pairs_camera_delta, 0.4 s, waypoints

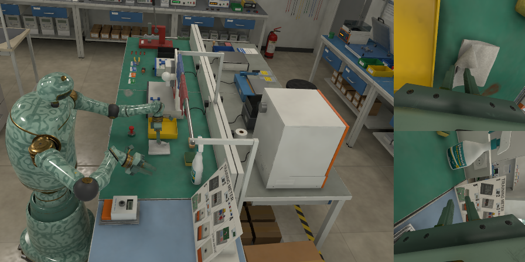R -223 200 1641, 81 41 42, 58 -69 -44, 27. L -242 55 2073, -1 96 29, 12 29 -95, 22. Base. Camera 2107, 9 -81 -58

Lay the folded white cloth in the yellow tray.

L: position x=-1 y=-9 z=+7 rotation rx=-0.1 ry=+0.0 rz=+0.0 | base forward=+0 left=+0 turn_left=+0.0
